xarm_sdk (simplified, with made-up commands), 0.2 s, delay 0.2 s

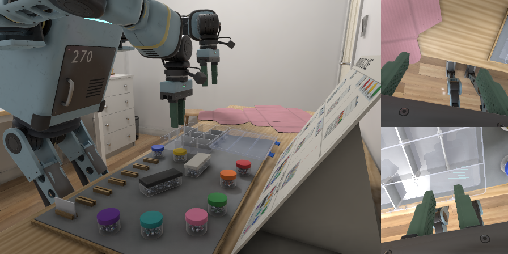R 442 -82 77, 0 0 -100, -16 -99 0, 26. L 472 205 169, 6 -1 -100, -15 -99 0, 90. Base. Camera 698 -790 265, -28 92 -26, 96 29 0
right.set_servo_cartesian([441.8, -81.7, 77.5, -179.9, 0.0, -9.0])
right.set_gripper_position(201)
left.set_servo_cartesian([472.0, 205.1, 168.9, -179.9, -3.3, -8.9])
left.set_gripper_position(697)
base.move(0.0, 0.0, 0.0)

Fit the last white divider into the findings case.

right.set_servo_cartesian([428.1, -179.0, 79.4, -180.1, 0.2, -8.9])
left.set_servo_cartesian([472.0, 205.4, 169.7, -179.8, -3.4, -8.9])
base.move(0.1, -0.1, 0.0)
